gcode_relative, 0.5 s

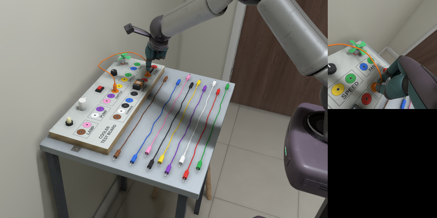R 653 -243 884, 13 4 -99, 27 -96 -1, 0, tips 14 36 125, 17 51 125, 6 45 63, -10 43 56, -22 42 51. Base. Camera 288 787 1534, 22 -76 -61, -94 -32 7

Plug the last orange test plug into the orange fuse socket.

G91 G1 X0.0 Y0.0 Z0.0 A0.0 B0.0 C0.0 S10.0
M100 (thumb) -0.8 -17.7 3.9
M100 (index) -3.9 21.4 2.7
M100 (middle) 0.0 -1.0 9.4
M100 (ring) 0.1 -2.2 8.6
M100 (little) -0.1 -2.2 7.7
